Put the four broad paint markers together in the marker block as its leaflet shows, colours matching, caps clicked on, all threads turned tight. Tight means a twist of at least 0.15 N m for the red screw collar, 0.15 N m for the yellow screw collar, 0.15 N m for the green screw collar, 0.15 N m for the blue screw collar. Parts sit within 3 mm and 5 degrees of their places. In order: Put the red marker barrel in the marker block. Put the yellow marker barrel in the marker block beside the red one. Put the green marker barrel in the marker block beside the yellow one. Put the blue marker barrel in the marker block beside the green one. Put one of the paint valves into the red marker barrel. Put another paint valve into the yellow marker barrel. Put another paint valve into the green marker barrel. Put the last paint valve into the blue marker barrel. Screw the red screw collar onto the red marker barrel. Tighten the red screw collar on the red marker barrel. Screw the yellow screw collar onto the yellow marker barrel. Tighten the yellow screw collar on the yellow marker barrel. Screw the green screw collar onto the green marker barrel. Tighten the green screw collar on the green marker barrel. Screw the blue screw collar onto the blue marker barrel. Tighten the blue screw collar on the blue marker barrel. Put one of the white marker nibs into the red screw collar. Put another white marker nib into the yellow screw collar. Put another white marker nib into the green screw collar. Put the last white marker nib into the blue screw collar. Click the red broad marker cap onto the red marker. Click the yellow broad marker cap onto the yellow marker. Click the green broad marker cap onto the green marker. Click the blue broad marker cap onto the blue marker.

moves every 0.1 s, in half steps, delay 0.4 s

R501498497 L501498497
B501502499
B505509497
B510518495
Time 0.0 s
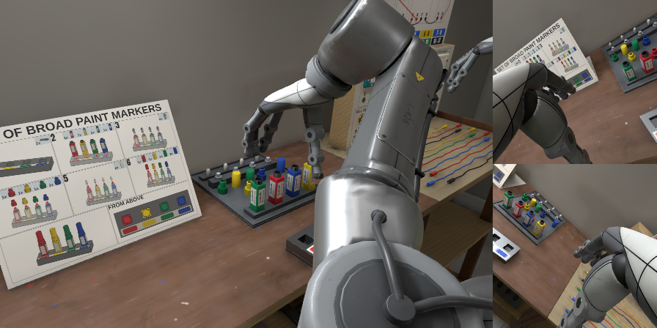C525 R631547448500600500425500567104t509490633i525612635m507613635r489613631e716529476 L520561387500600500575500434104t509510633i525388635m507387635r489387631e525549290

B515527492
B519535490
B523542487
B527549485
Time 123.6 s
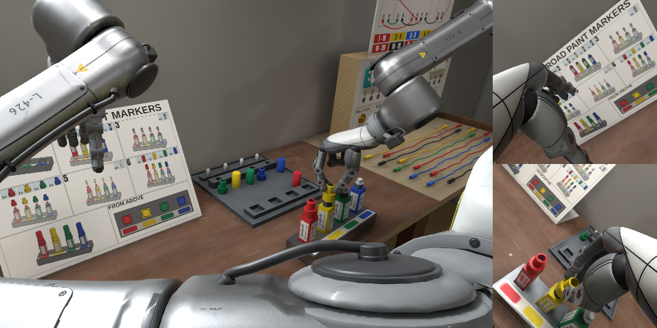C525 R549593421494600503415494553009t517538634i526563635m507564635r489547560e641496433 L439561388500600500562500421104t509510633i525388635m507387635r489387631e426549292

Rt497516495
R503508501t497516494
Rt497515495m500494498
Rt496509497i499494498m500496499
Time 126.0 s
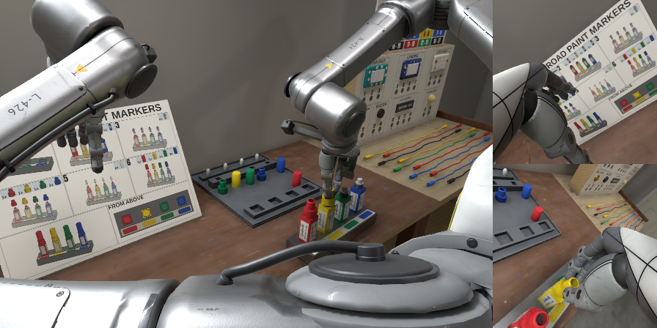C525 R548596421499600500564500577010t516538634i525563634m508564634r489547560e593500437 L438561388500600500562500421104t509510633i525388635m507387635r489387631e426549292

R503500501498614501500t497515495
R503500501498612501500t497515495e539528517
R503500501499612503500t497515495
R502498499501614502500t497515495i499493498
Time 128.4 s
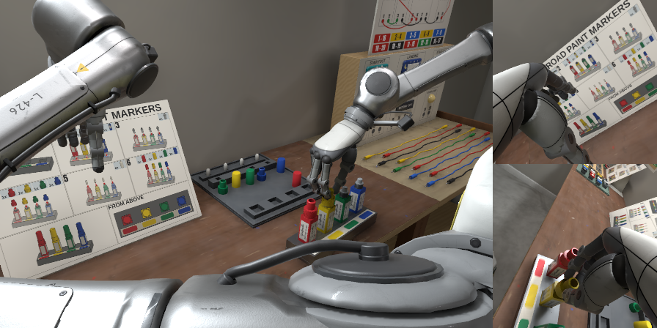C525 R549596421500600501422501437015t516535634i526565635m507566635r489547560e644511438 L439561388500600500562500421104t509510633i525388635m507387635r489387631e426549292

R501498496501384497500r500499505e381506517
R501498496501384497500r500498504
R499498498503384497500r500499503
R499498498503384497500e394480492
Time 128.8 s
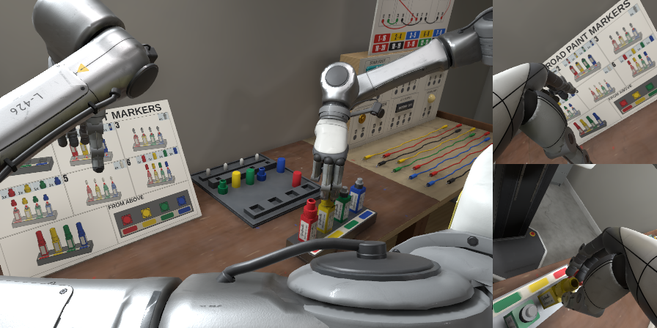C525 R548596422499600500493500400024t515531634i526570635m507571635r489545567e627516444 L439561388500600500562500421104t509510633i525388635m507387635r489387631e426549292

R501498497503384497500
R501496497504386499500e421474483
R501498497502386499500
R502498499504384499500
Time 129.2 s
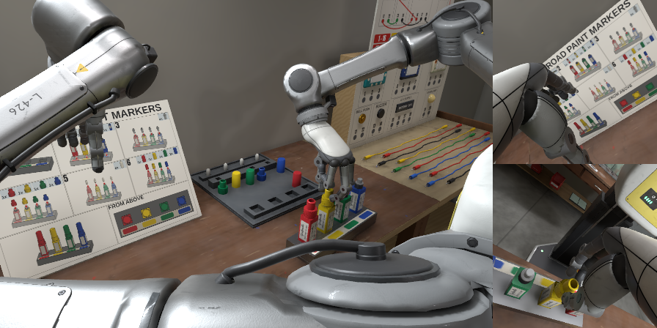C525 R548596421499600499569500428024t515530634i525570635m507571635r489544571e606515445 L438561388500600500562500421104t509510633i525388635m507387635r489387631e426549292

R502498499504382499500e463470482
R502498499504384499500
R502498499502384499500
R502496499502384499500e512466490
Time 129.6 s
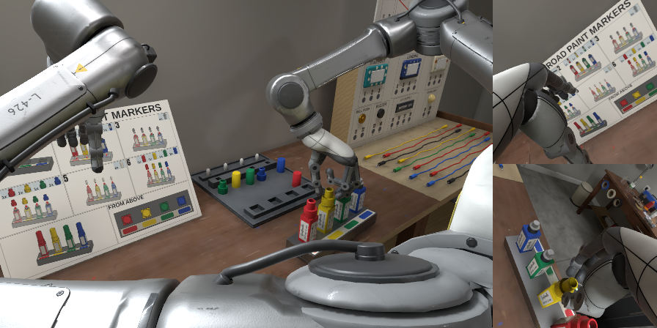C525 R548596421499600499600501501024t515530634i525570635m507571635r489544571e595510442 L438561388500600500562500421104t509510633i525388635m507387635r489387631e426548292

R502496499503384501500
R504496499503384501500
R504498499503384501500
R502498499503384501500
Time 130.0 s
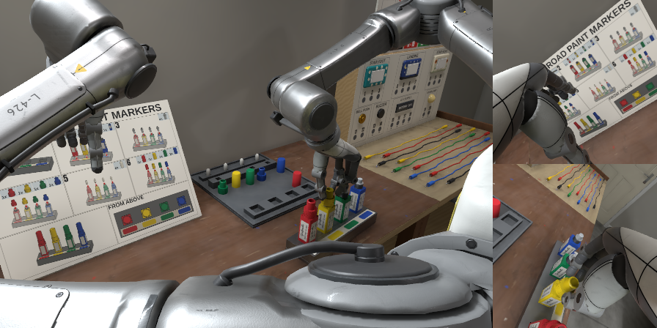C525 R548596421500600499558501581024t515530634i525570635m507571635r489544571e594504439 L438561388500600500562500421104t509510633i525388635m507387635r489387631e426548292

R502498499501384502500
R504496499501384502500
R505496496501384502500
R503498497499394503500t500502500i500499500m499499500e624504475
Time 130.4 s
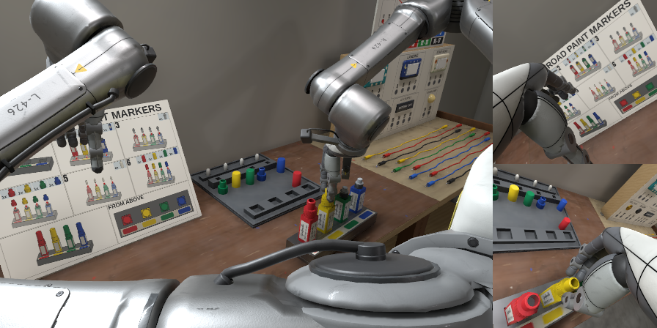C525 R548596421500600500490500599024t515530634i525570635m507571635r489544571e609499439 L438561388500600500562500421104t509510633i525388635m507387635r489387631e426548292

R502496499499436504500t501505500i500496500m499496500
hold
Rt501504500i500496500m500496500
Rt501504500i500496500m500496500
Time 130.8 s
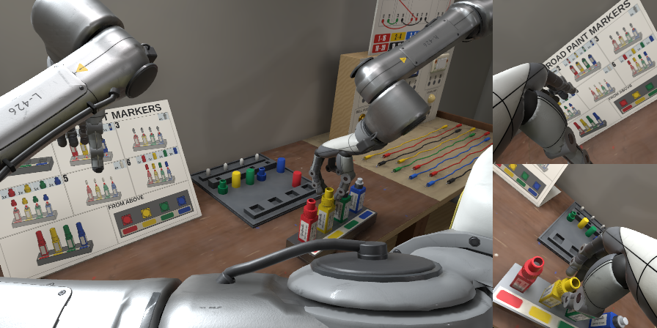C525 R549596421501600500418501557023t515531634i525570635m507571635r489544571e635500437 L439561388500600500562500421104t509510633i525388635m507387635r489387631e426549292

Ri500496500m500496500
Rt501504500i500496500m500496500
Rt500502499i500500499m501500500
Rt501508498i499498499m500498499r500500498
